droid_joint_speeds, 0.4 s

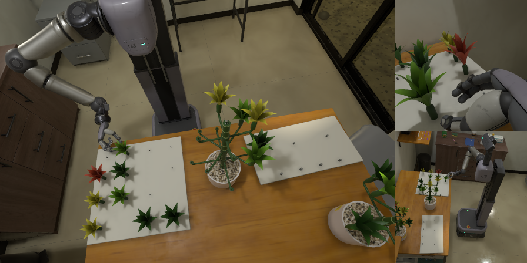R joints 70 73 49 122 -48 55 18, 416 -183 48, 57 65 -50, 75 -66 0, 29, tips 12 19 104, 20 60 106, 5 60 105, -8 34 55. Torso joints 840. Base. Camera 823 184 807, -48 -1 -88, 14 99 -9

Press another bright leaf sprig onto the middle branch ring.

[-0.04, -0.26, 0.04, -0.13, 0.14, 0.11, 0.00, 0.64, 0.000, 0.000, 0.000, 0.000, 0.000, 0.000, 0.000, 0.000, 0.000, 0.000, 0.000, 0.000, 0.000, 0.000, 0.000, 0.000]
